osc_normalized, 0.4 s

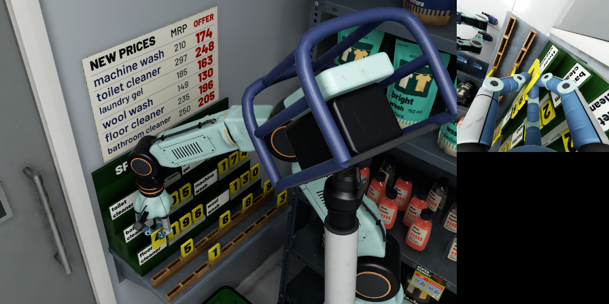R 447 225 1023, 0 1 -100, 100 -1 0, 2, tips 0 -12 146, 5 5 145, -7 5 144. Base. Camera -254 697 1954, 54 -56 -63, -73 -69 0

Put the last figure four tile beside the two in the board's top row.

[0.312, -0.356, 0.291, 0.000, -0.022, 0.002, 1.00, 0.000, 0.000, 0.000, 0.000, 0.000, 0.000, 0.000, 0.000, 0.000, 0.000, 0.000, 0.000]
